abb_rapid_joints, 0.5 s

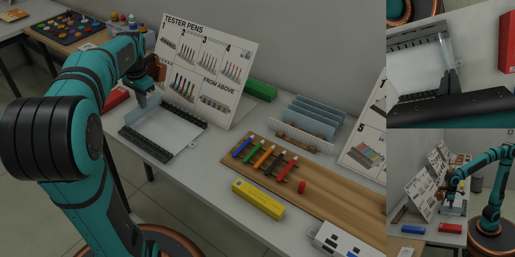R joints -57 -11 120 0 70 40, 316 391 69, 0 0 -100, -29 96 0, 2. Base. Camera 36 -437 734, 37 63 -68, 84 -54 -5
MoveAbsJ [-56.9,-10.8,120.2,0.0,70.4,40.0], vmax, fine, tool0;
g_MoveTo 2.0;
Set_base [0.0,0.0,0.0];

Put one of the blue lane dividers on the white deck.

MoveAbsJ [-57.1,-10.6,120.8,-0.3,69.4,40.3], vmax, fine, tool0;
g_MoveTo 0.3;
